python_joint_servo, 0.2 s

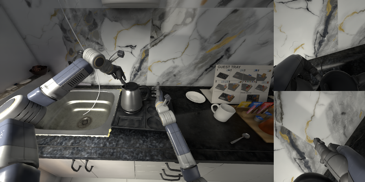R joints 10 23 -27 91 -6 -22 108, 656 -61 1005, 65 76 3, 76 -65 -4, 0, tips 64 96 80, 23 81 105, 5 84 111, -13 78 106, -32 68 91. L joints 33 92 -67 77 73 -71 56, 634 94 1087, 4 -43 -90, -100 -9 0, 21, tips 15 -21 125, 16 -71 125, 6 -44 75, -10 -40 66, -21 -39 60. Torso joints 525. Base. Camera 121 2 1400, 80 2 -61, 3 -100 0
right.servo_j([0.175, 0.396, -0.467, 1.593, -0.104, -0.386, 1.890])
right.gripper.move(0.000)
right.move_thumb(0.064, 0.096, 0.080)
right.move_index(0.023, 0.081, 0.105)
right.move_middle(0.005, 0.084, 0.111)
right.move_ring(-0.013, 0.078, 0.106)
right.move_little(-0.032, 0.068, 0.091)
left.servo_j([0.582, 1.607, -1.161, 1.340, 1.278, -1.239, 0.981])
left.gripper.move(0.021)
left.move_thumb(0.015, -0.021, 0.125)
left.move_index(0.016, -0.071, 0.125)
left.move_middle(0.006, -0.044, 0.075)
left.move_ring(-0.010, -0.040, 0.066)
left.move_little(-0.021, -0.039, 0.060)
torso.move(0.525)
base.move(0.000, 0.000, 0.000)

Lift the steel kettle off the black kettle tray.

right.servo_j([0.043, 0.416, -0.385, 1.550, -0.241, -0.388, 1.996])
right.move_index(0.023, 0.081, 0.106)
left.servo_j([0.583, 1.607, -1.163, 1.344, 1.274, -1.241, 0.991])
left.move_thumb(0.015, -0.022, 0.124)
left.move_index(0.015, -0.072, 0.125)
left.move_little(-0.022, -0.039, 0.060)
